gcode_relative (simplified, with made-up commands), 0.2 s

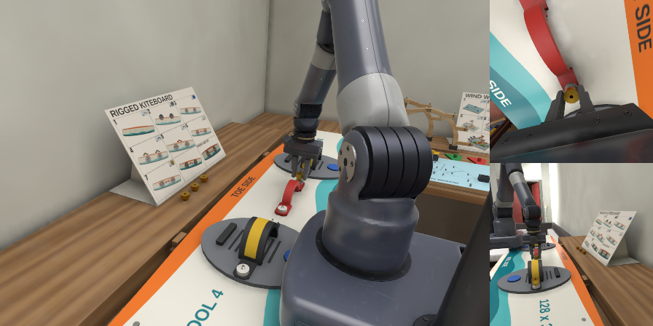R 270 -374 49, 0 0 -100, 100 -9 0, 27. Base. Camera 83 482 477, 37 -83 -42, -91 -42 3

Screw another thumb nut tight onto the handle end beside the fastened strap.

G91 G1 X-0.2 Y-0.3 Z-1.6 A0.0 B0.0 C0.0 S0.0
